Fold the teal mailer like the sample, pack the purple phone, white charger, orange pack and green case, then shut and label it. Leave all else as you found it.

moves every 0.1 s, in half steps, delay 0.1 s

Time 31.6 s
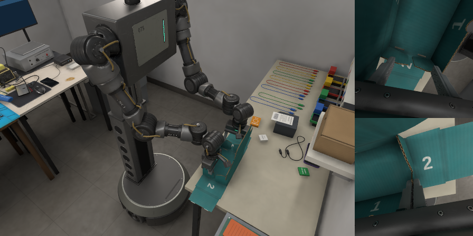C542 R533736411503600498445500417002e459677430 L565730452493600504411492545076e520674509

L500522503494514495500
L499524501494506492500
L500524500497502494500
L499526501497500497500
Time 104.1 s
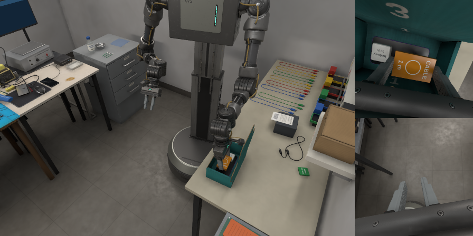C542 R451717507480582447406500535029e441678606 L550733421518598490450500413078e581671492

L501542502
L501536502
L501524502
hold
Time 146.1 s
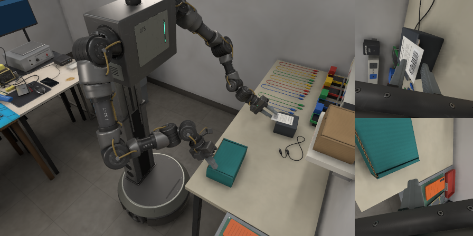C542 R536714402556577469567436462000e434674392 L635729502580542458462591519030e559652568

hold
hold
hold
L489510506e504494504
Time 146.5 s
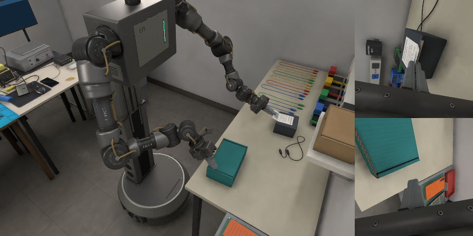C542 R536714402556577469567436462000e434674392 L635727502581541458464591519000e560652568

L479504510
L468496516
L461488520
L463478520
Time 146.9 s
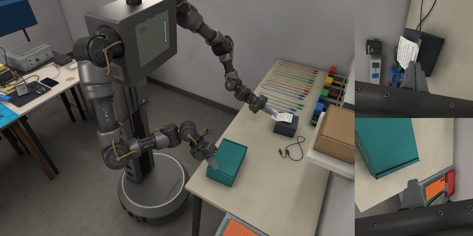C542 R536715402556577469567436462000e434674392 L632727503581541458463591519000e560651571

L465470519
L462462519500502500500
L454454522500504500500
L448452516500506500500
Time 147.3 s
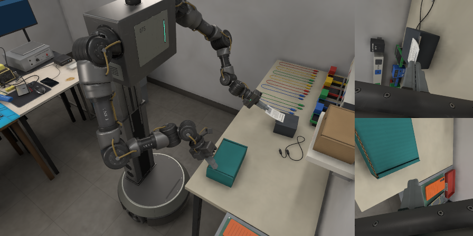C542 R536714402556577469567436462000e434674392 L624721508580542458462591520000e559646581

L446456500500512500500
L445470468500524500500
L441482431500536497500e511488497
L440492407500546497500
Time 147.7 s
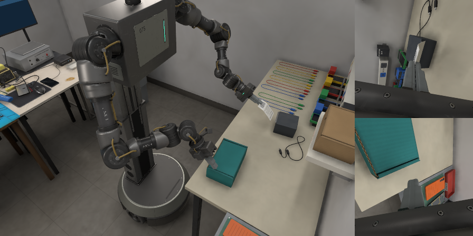C542 R536714402556577469567436462000e434674392 L612712507576543450464590524000e559640589

L438494400500552500500
L434496399500554500500
L431496399500556500500
L433496403500556500500e531490454
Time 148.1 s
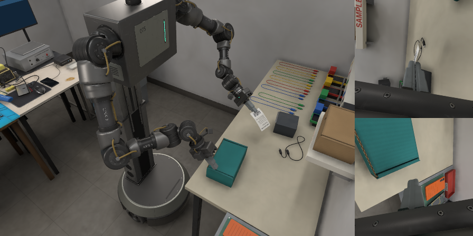C542 R536714402556577469567436462000e434674392 L598710486553542426476591535000e563639584

L433494403500556500500e533488446
L433496403500556500500e532490439
L431496404501556501500e532490428
L428496407501556501500e532490419
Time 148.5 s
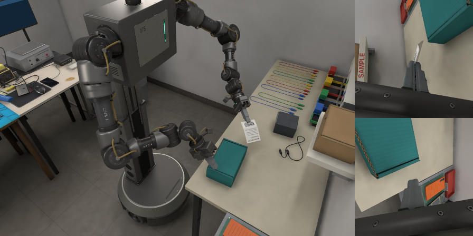C542 R536714402556577469567436462000e434674392 L583709465519542411493591541000e569637573

L430494409501556501500e529488408
L431496413501556501500
L434494416500556500500
L441496428500548500500
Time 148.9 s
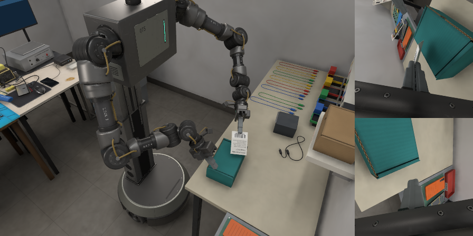C542 R536714402556577469567436462000e434674392 L568708445480542411510591541000e575635553

L457496444501536501500
L474498469501522501500
L489498489500510500500
hold
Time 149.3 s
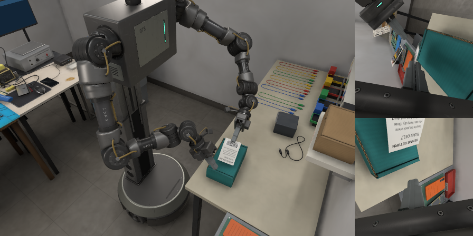C542 R536714402556577469567436462000e434674392 L559708433456542421520591537000e576634536

hold
L500500500
R501500501 L499502499
R509504517 L499516499
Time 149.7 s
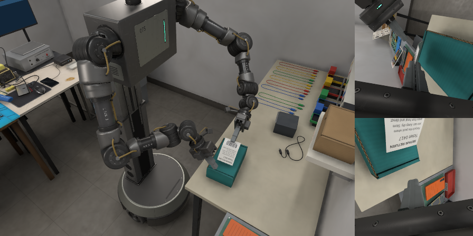C542 R536714402556577469567436462000e434674392 L558708433455542421521591537000e576634535

R519508535501498499500 L500532500
R530514555 L501540504
R537516568500500500500 L501540507
R536518566 L503534508
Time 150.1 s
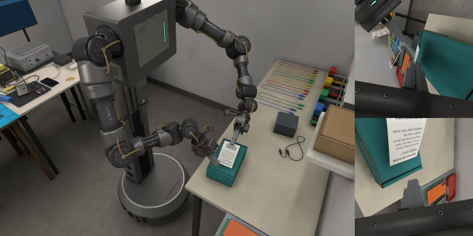C542 R540716409557577470567436462000e440674394 L558713433455542421521591537000e573638533

R530518555499502501500 L506532511
R519518538 L507530513
R510518518 L506530511
R501522507e493512521 L504528510
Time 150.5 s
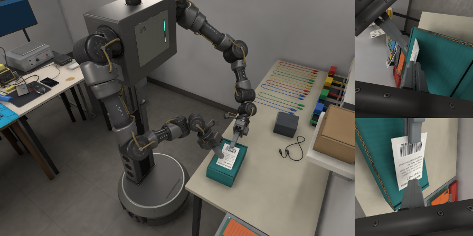C542 R546720421556577468567436462000e452673400 L559721436455542421520591537000e570643532

R500524503 L503526508
R499526501 L503516506
R500526500
R500526500 L501500501
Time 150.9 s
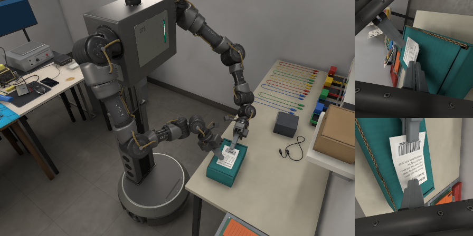C542 R547725422556577468567436462000e451675404 L560726437455542421520591537000e568646531

R499522501
R499516501
hold
hold
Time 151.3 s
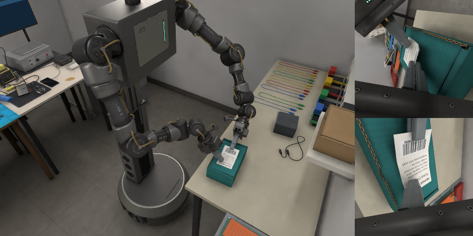C542 R547728422557576468566435462000e450676406 L560726437456542421521591536000e568646531

L501498501501500501513
L501494501
L504494507
L511494514
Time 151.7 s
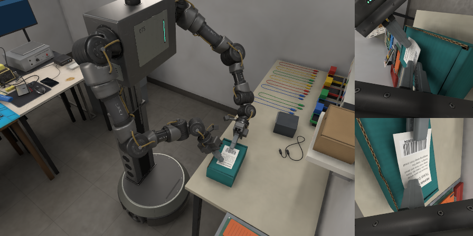C542 R547728422557576468566435462000e450676406 L560725437456542421521591537012e568646531

L517494522
L519492527
L516484524
L511478514501500499500
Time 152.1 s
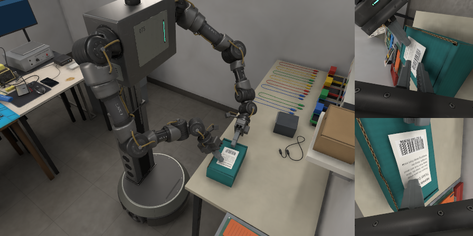C542 R547728422557576468566435462000e450676405 L563724442456542421521591537013e570644535

L503476489507500496500
L494476460513500493500
L478486437517502491500e514464443
L464500425520502491500
